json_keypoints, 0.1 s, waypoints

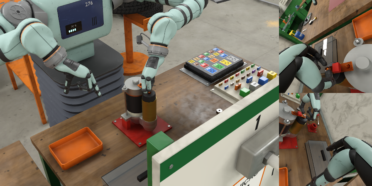R 454 -213 260, 0 0 -100, 76 65 0, 60, tips 13 -11 103, 13 88 104, 5 37 63. L 490 -3 185, 0 0 -100, -53 85 0, 6, tips 15 -26 90, 15 -53 92, 6 -36 59. Base. Camera 1133 -520 795, -64 48 -60, 62 79 -3
{"right": {"points": [453.7, -213.4, 379.7, 423.3, -239.0, 259.6, 484.4, -187.1, 259.8], "thumb": [12.7, -10.6, 103.2], "index": [13.0, 87.6, 104.3], "middle": [5.1, 36.7, 62.6]}, "left": {"points": [490.1, -3.1, 305.5, 482.9, 8.0, 185.5, 496.5, -14.0, 185.5], "thumb": [14.9, -25.9, 90.4], "index": [14.6, -52.7, 92.2], "middle": [5.5, -36.0, 59.3]}, "base": [0.0, 0.0, 0.000]}

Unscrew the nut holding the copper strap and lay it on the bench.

{"right": {"points": [454.9, -212.8, 379.6, 423.8, -238.6, 259.8, 485.0, -187.1, 259.5], "thumb": [12.6, -10.3, 103.3], "index": [13.3, 89.0, 104.2], "middle": [4.8, 37.0, 62.5]}, "left": {"points": [489.1, -4.0, 305.1, 486.6, 9.8, 185.2, 492.1, -15.5, 185.0], "thumb": [15.6, -26.0, 90.5], "index": [14.3, -53.0, 92.2], "middle": [5.5, -37.0, 62.3]}, "base": [-0.2, -0.1, 0.000]}
